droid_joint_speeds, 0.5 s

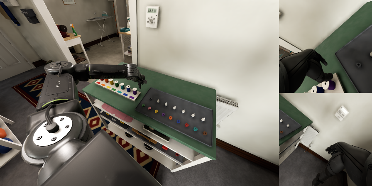R joints -64 76 92 125 87 -81 21, 375 -427 283, 0 0 -100, 100 0 0, 81, tips 13 -10 103, 18 89 104, 3 90 105, -11 90 102, -24 88 86. L joints 84 75 -94 115 49 -61 65, 521 347 117, 4 1 -100, -97 -22 -5, 16, tips 13 -19 105, 13 -59 105, 5 -37 62, -9 -34 56, -18 -34 49. Torso joints 738. Base. Head 38 46. Camera 116 49 559, 55 43 -72, 61 -79 0

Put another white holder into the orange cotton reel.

[0.00, 0.00, 0.00, 0.00, 0.00, 0.00, 0.00, 0.00, 0.000, 0.000, 0.000, 0.000, 0.000, 0.000, 0.000, 0.000, 0.000, 0.000, 0.000, 0.000, 0.000, 0.000, 0.000, -0.07, -0.55, 0.00, -0.02, -0.17, -0.22, 0.29, 0.80, 0.000, 0.000, 0.000, 0.000, 0.000, 0.000, 0.000, 0.000, 0.000, 0.000, 0.000, 0.000, 0.000, 0.000, 0.000, 0.001, 0.000, 0.000, 0.000, 0.00, 0.00]
